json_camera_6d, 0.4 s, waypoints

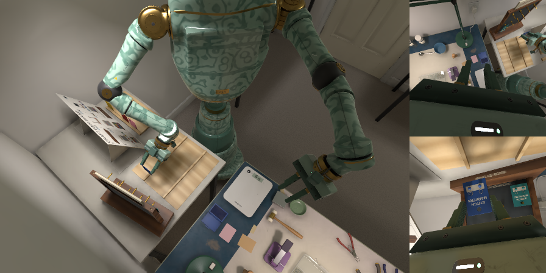R -263 141 1106, -52 81 26, 78 57 -24, 55. L 234 161 684, -55 58 60, -35 -81 47, 30. Base. Camera 1156, 0 -50 -87
{"right": {"position": [-0.263, 0.141, 1.106], "rotation": [0.343, -0.080, 0.936, 0.783, 0.574, -0.238], "gripper": 0.055}, "left": {"position": [0.234, 0.161, 0.684], "rotation": [-0.761, -0.050, -0.647, -0.348, -0.810, 0.472], "gripper": 0.030}, "base": [0.000, 0.000, 0.000]}

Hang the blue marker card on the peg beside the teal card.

{"right": {"position": [-0.249, 0.227, 1.085], "rotation": [0.299, -0.039, 0.953, 0.862, 0.439, -0.252], "gripper": 0.053}, "left": {"position": [0.234, 0.161, 0.684], "rotation": [-0.761, -0.051, -0.647, -0.347, -0.811, 0.471], "gripper": 0.030}, "base": [0.000, 0.000, 0.000]}
